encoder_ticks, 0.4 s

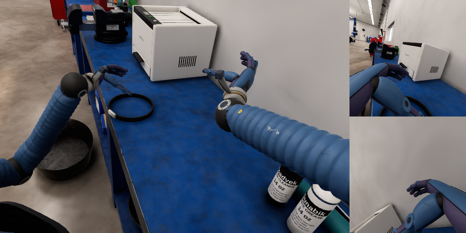R joints -10 122 18 126 -14 -47 -155, 750 -329 320, 75 66 -1, 63 -71 32, 116, tips 15 -27 139, 23 111 142, 6 111 142, -11 111 137. L joints 49 12 -25 126 -1 -86 88, 763 46 133, 65 -60 -47, -74 -63 -22, 116, tips 15 27 139, 23 -111 142, 6 -111 142, -11 -112 137. Torso joints 223. Camera 8 -412 617, 77 24 -59, 37 -92 11
1939,3435,2255,3484,1884,1511,282,116,15,-27,139,23,111,142,6,111,142,-11,111,137,2607,2190,1760,3484,2041,1072,3052,116,15,27,139,23,-111,142,6,-111,142,-11,-112,137,223

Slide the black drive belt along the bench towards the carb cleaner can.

1940,3435,2255,3484,1885,1511,281,116,15,-27,139,23,111,142,6,111,142,-11,111,137,2686,2194,1669,3402,2068,907,3050,116,15,27,139,23,-111,142,6,-111,142,-11,-111,137,223
